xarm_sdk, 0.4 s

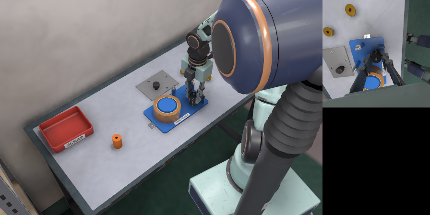R 442 -74 60, 0 -1 -100, -93 -36 0, 30. Base. Camera -235 428 997, 56 -30 -77, -47 -88 0
arm.set_servo_cartesian([442.4, -74.0, 59.9, -179.9, -0.5, -69.1])
arm.set_gripper_position(186)
base.move(0.0, 0.0, 0.0)

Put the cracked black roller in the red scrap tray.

arm.set_servo_cartesian([442.6, -72.6, 123.3, -180.4, -0.6, -69.6])
arm.set_gripper_position(133)
base.move(-0.1, 0.0, 0.0)
